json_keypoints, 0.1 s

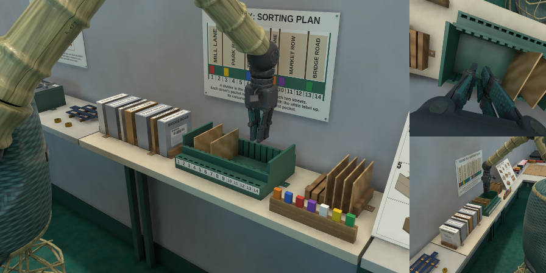R 782 -49 135, -1 1 -100, -52 86 1, 10. Base. Camera 294 -976 585, 30 87 -40, 94 -33 -3
{"arm": {"points": [783.0, -50.4, 254.8, 790.0, -62.2, 134.6, 774.5, -36.4, 134.9]}, "base": [0.0, 0.0, 0.000]}

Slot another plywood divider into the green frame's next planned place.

{"arm": {"points": [814.1, -95.0, 254.4, 821.7, -107.2, 134.3, 806.2, -81.4, 134.5]}}
